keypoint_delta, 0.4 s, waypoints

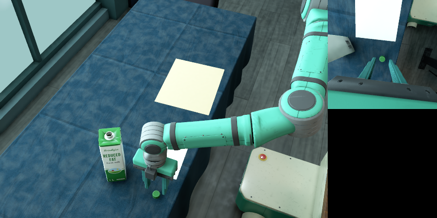R -25 1034 566, 0 100 0, 93 0 -37, 50. Camera 1839, 0 75 66, 100 0 0

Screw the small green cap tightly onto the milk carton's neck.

R500540498498499500499499501
